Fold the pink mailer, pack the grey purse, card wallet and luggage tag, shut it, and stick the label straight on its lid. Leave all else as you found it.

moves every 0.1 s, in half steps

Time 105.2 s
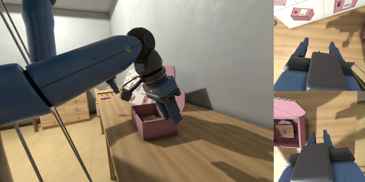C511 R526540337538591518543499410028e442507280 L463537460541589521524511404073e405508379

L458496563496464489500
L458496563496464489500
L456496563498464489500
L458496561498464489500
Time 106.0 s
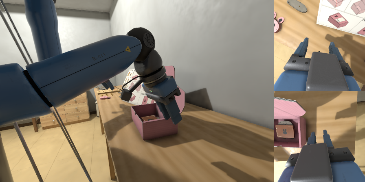C511 R526540337538591517543499410028e442507280 L447536484541584536566500425073e409508387

hold
hold
hold
B500501500
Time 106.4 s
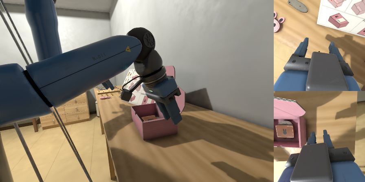C511 R526540337538591517543499410028e442507280 L447536484541584536566500425073e409508387

B501505499
B503513496
B504522493
B506531491
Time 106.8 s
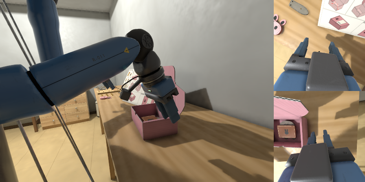C511 R526540339539591518542500409028e440507285 L447535487541584536566500425073e408508392

B508539489
B509546487
B510552485
B512556484
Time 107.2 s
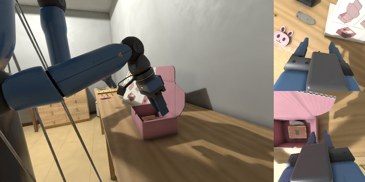C511 R521540356539591516538499408028e433507304 L449536507542584534563500422073e406508412

B512559483
B512560482
B513560482
B513560482
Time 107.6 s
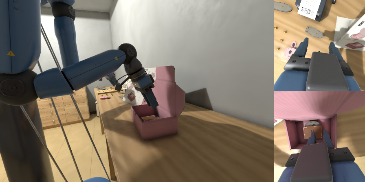C511 R516540377540591513533499406028e426507329 L452536531544584532558500419073e404508439

B512557483
B510552485
B509547486
B508541488
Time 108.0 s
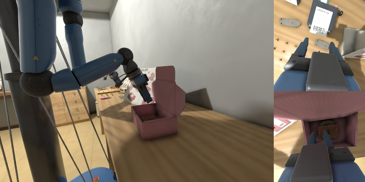C511 R513540394541591511529499404028e420507352 L455536551546584530555500416073e404508463

B507533490
B505525493
B503516495
B501507498
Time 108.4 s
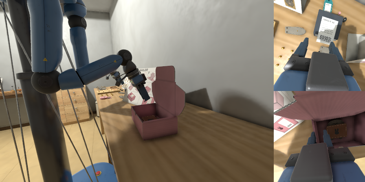C511 R511540405541591510526499403028e417507364 L458536564546584528552500415073e404508474

hold
hold
hold
hold
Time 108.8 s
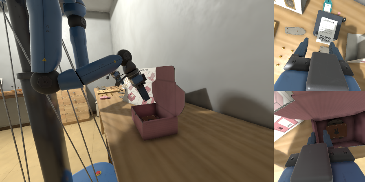C511 R511540404541591511526500403028e417507364 L458535563546584529552500415073e404508475

hold
hold
hold
hold
